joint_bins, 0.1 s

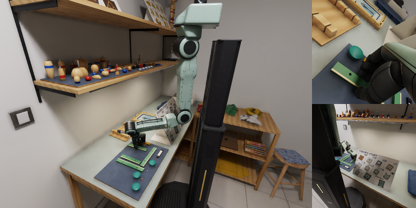R joints -23 -8 93 -31 -104 120, 367 2 28, 0 1 -100, -16 -99 -1, 22, tips 19 34 149, 31 75 150, 8 74 150, -13 49 76. Torso joints 820. Base. Camera 55 855 741, 19 -91 -38, -98 -22 3

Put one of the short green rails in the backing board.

128 128 128 128 128 128 14 128 128 128 128 128 128 128 128 128 128 128 127 128 128 128 128
